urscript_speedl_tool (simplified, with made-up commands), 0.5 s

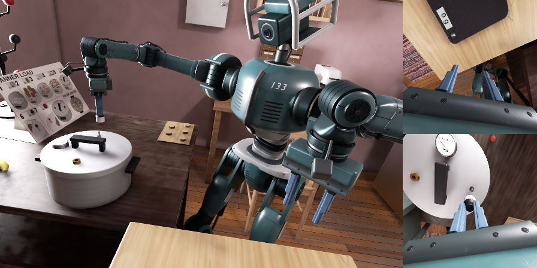R -314 340 787, 1 100 1, -40 -1 92, 17. L 230 303 350, 0 100 1, -72 0 70, 48. Base. Camera 588, 5 44 90, 99 -12 0

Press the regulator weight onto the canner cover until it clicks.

right: speedl(in_tool([0.000, 0.000, 0.000, 0.00, 0.00, 0.00]), a=5)
right: rq_move(234)
left: speedl(in_tool([0.000, 0.000, 0.000, 0.00, 0.00, 0.00]), a=5)
left: rq_move(145)
set_base([0.000, -0.001, -0.005])
